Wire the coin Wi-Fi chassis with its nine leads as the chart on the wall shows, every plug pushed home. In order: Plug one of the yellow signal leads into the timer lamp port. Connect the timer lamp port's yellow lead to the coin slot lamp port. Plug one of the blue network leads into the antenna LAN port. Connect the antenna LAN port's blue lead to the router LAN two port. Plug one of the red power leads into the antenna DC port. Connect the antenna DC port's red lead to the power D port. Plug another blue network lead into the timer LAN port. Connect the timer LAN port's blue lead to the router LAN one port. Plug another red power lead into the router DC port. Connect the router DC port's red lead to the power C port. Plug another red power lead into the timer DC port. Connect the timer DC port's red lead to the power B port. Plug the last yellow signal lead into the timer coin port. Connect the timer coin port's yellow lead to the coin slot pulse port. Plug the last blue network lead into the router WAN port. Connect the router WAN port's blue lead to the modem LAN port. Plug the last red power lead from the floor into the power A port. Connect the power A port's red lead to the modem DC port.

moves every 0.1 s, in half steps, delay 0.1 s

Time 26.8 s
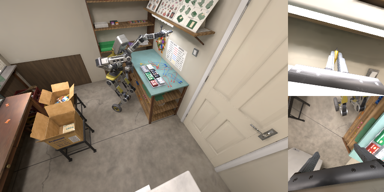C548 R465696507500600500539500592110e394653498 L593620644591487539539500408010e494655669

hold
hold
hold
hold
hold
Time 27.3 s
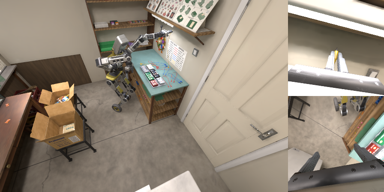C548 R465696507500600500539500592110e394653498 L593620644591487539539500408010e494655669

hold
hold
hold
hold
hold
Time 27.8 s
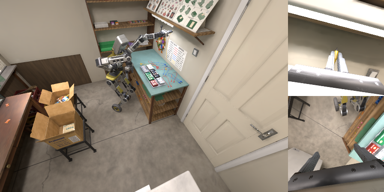C548 R465696507500600500539500592110e394653498 L593620644591487539539500408010e494655669

hold
hold
hold
hold
hold
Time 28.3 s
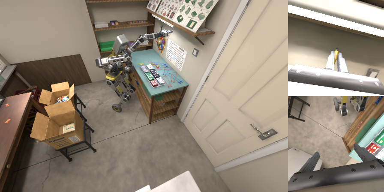C548 R465696507500600500539500592110e394653498 L593620644591487539539500408010e494655669

hold
hold
hold
hold
hold
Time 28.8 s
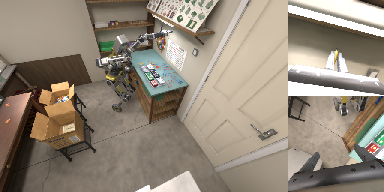C548 R465696507500600500539500592110e394653498 L593620644591487539539500408010e494655669

hold
hold
hold
hold
hold
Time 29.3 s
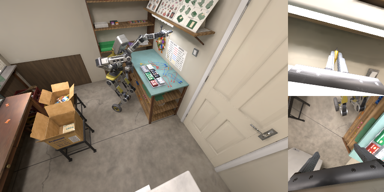C548 R465696507500600500539500592110e394653498 L593620644591487539539500408010e494655669

hold
hold
hold
hold
hold
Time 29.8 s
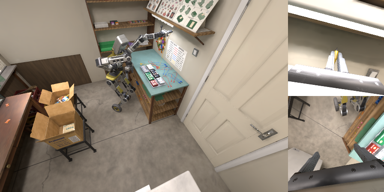C548 R465696507500600500539500592110e394653498 L593620644591487539539500408010e494655669

hold
hold
hold
hold
hold
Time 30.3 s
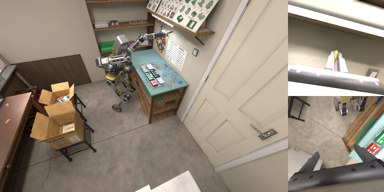C548 R465696507500600500539500592110e394653498 L593620644591487539539500408010e494655669

hold
hold
hold
hold
hold
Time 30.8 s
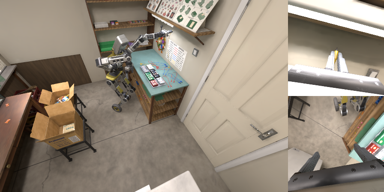C548 R465696507500600500539500592110e394653498 L593620644591487539539500408010e494655669

hold
hold
hold
hold
hold
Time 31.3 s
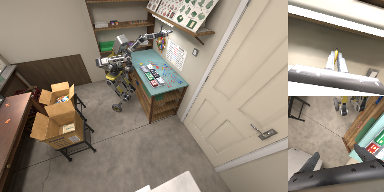C548 R465696507500600500539500592110e394653498 L593620644591487539539500408010e494655669

hold
hold
hold
hold
hold
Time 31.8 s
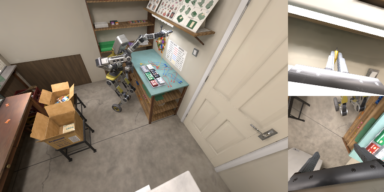C548 R465696507500600500539500592110e394653498 L593620644591487539539500408010e494655669

hold
hold
hold
hold
hold
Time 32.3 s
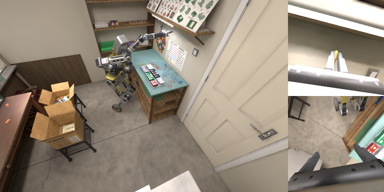C548 R465696507500600500539500592110e394653498 L593620644591487539539500408010e494655669

hold
hold
hold
hold
hold
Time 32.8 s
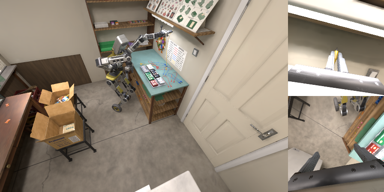C548 R465696507500600500539500592110e394653498 L593620644591487539539500408010e494655669

hold
hold
hold
hold
hold
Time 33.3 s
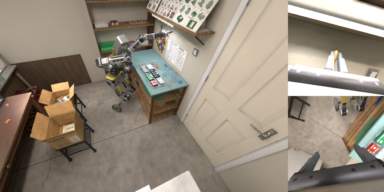C548 R465696507500600500539500592110e394653498 L593620644591487539539500408010e494655669

hold
hold
hold
hold
hold
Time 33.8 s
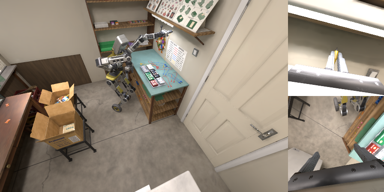C548 R465696507500600500539500592110e394653498 L593620644591487539539500408010e494655669

hold
hold
hold
hold
hold
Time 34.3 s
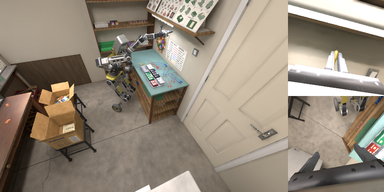C548 R465696507500600500539500592110e394653498 L593620644591487539539500408010e494655669

hold
hold
hold
hold
hold
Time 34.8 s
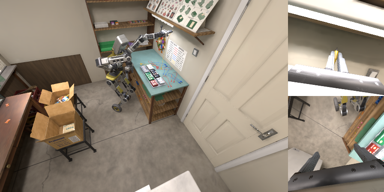C548 R465696507500600500539500592110e394653498 L593620644591487539539500408010e494655669

hold
hold
hold
hold
hold
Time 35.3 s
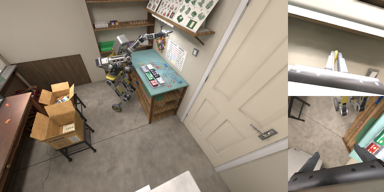C548 R465696507500600500539500592110e394653498 L593620644591487539539500408010e494655669

hold
hold
hold
hold
hold
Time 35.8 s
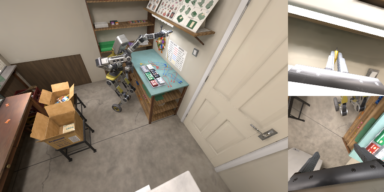C548 R465696507500600500539500592110e394653498 L593620644591487539539500408010e494655669

hold
hold
hold
hold
hold
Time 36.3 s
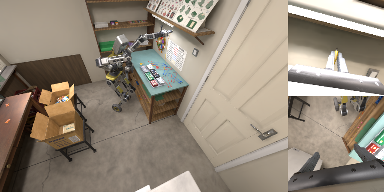C548 R465696507500600500539500592110e394653498 L593620644591487539539500408010e494655669

hold
hold
hold
hold
hold
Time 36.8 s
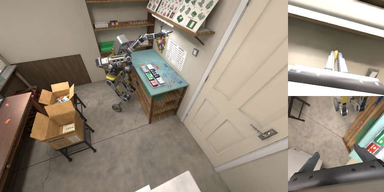C548 R465696507500600500539500592110e394653498 L593620644591487539539500408010e494655669

hold
hold
hold
hold
hold
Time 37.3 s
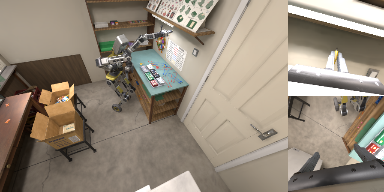C548 R465696507500600500539500592110e394653498 L593620644591487539539500408010e494655669

hold
hold
hold
hold
hold
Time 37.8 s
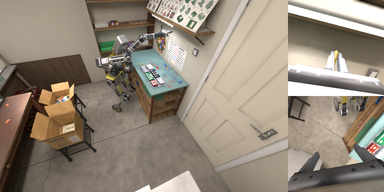C548 R465696507500600500539500592110e394653498 L593620644591487539539500408010e494655669

hold
hold
hold
hold
hold
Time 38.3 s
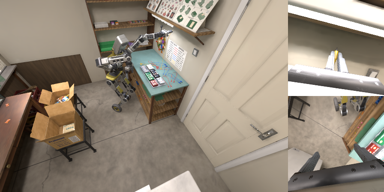C548 R465696507500600500539500592110e394653498 L593620644591487539539500408010e494655669

hold
hold
hold
hold
hold
